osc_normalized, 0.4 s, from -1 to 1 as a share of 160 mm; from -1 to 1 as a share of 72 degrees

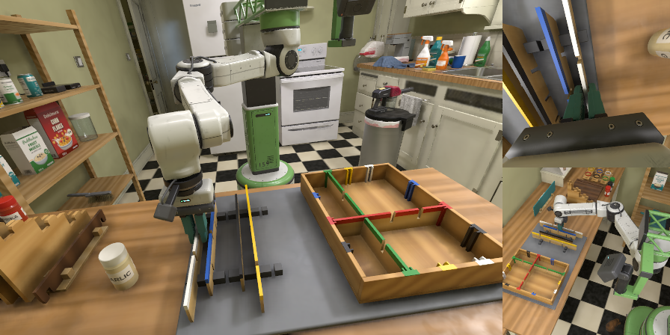R 861 -364 900, 0 0 -100, -11 -99 0, 13. Base. Camera 1243 -296 1247, -87 14 -47, 20 98 -8

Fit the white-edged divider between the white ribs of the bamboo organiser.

[0.002, 0.002, 0.013, 0.000, 0.000, 0.000, 1.00, 0.000, 0.000, 0.000]
